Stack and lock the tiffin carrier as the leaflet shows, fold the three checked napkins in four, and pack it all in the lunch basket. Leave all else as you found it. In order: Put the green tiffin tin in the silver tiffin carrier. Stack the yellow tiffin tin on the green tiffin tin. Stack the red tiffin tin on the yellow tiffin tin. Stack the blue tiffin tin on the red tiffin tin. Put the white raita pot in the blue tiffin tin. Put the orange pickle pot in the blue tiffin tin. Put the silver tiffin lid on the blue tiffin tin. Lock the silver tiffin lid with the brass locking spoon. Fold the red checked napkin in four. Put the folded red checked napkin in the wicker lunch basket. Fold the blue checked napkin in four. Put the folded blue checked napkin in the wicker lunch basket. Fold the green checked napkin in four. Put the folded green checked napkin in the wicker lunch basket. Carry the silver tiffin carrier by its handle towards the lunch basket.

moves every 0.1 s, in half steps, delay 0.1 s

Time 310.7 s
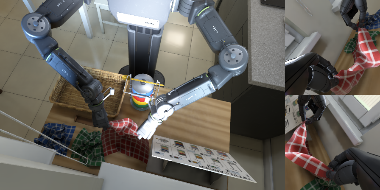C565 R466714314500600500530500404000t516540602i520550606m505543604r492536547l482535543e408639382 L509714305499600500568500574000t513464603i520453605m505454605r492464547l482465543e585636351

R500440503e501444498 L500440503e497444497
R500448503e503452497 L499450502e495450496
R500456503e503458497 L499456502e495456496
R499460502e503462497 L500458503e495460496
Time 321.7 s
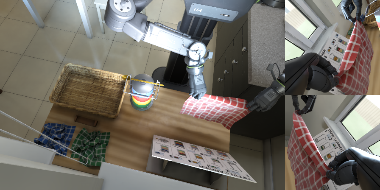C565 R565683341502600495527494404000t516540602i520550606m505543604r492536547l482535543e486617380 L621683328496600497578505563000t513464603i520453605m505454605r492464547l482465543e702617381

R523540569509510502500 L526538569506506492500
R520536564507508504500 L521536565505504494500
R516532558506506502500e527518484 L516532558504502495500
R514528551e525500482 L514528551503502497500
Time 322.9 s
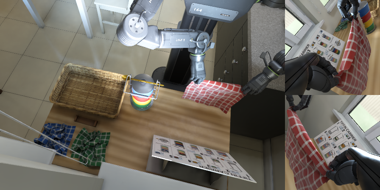C565 R572697365500600500521500402000t516540602i520550606m505543604r492536547l482535543e495629375 L629697352500600500580500560000t513464603i520453605m505454605r492464547l482465543e708623397

R497512500 L497512500
R495516490 L496514489
R493518484 L494518482
R494520479 L494520479e488504471
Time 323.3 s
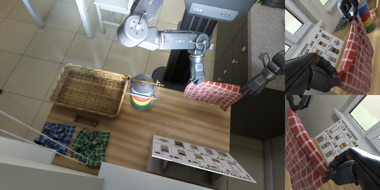C565 R572700365500600500521500402000t516540602i520550606m505543604r492536547l482535543e496631375 L629700352500600500580500560000t513464603i520453605m505454605r492464547l482465543e708623396

R492522478e499502502 L493522481e487508468
R492522478 L494522479
R492522478 L492522478
R491524477 L492524475
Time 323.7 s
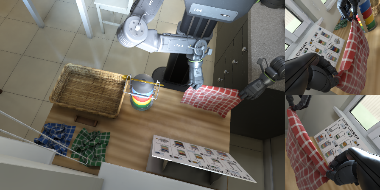C565 R571704360500600500522500402000t516540602i520550606m505543604r492536547l482535543e495633376 L628704347500600500580500560000t513464603i520453605m505454605r492464547l482465543e705624389

R492528472 L492526472
R490530468 L490530468
R490534465 L488532464
R488534461e502508501 L488534461
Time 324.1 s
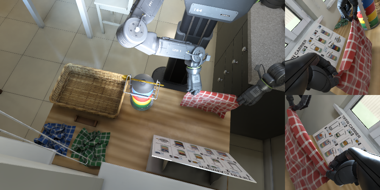C565 R570709355500600500522500402000t516540602i520550606m505543604r492536547l482535543e495634376 L627709342500600501580500560000t513464603i520453605m505454605r492464547l482465543e703625384

R488534461e506508500 L490534460
R488534461e507506498 L491534461
R488536461 L491534461
R488536461 L490534463
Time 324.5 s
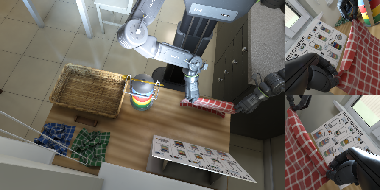C565 R568715348500600500522500402000t516540602i520550606m505543604r492536547l482535543e496636376 L625715335500600501580500560000t513464603i520453605m505454605r492464547l482465543e698627376

R490534463 L490534463
R490528468 L490530468
R492522475 L492522475
hold
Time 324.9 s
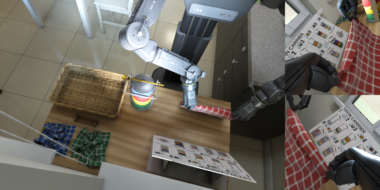C565 R567721341500600500522500402000t516540602i520550606m505543604r492536547l482535543e497638376 L624721328500600501580500560000t513464603i520453605m505454605r492464547l482465543e693630370

L498504496
hold
hold
hold
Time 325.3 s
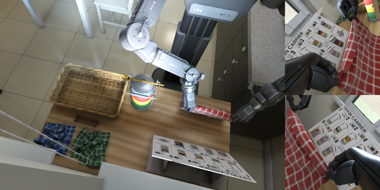C565 R566722340500600500522500402000t516540602i520550606m505543604r492536547l482535543e497639376 L623722327500600500580500560000t513464603i520453605m505454605r492464547l482465543e692630369

hold
R499500502
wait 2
R499494502 L499494502
R499480502e501480498 L499480502e497482497
R497462503e501460498 L497462503e497464497
R497446503e501446498 L499446504e498448499
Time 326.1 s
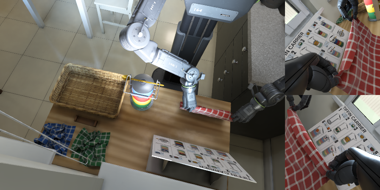C565 R566722340500600500522500402000t516540602i520550606m505543604r492536547l482535543e497638376 L623721327500600500580500560000t513464603i520453605m505454605r492464547l482465543e692630369

R497438503e498442499 L499438504e498442499
R497438503e498442499 L499438504e501442498
R499444502e500448500 L497444503e498446499
R500458503e506454500 L499456502e495454496
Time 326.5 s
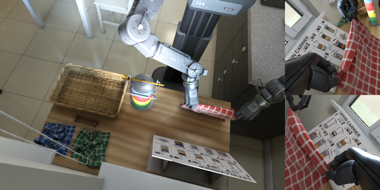C565 R566712340500600500521500402000t516540602i520550606m505543604r492536547l482535543e497629376 L623712327500600500580500560000t513464603i520453605m505454605r492464547l482465543e692620369

R500476503 Le494470495
hold
hold
hold
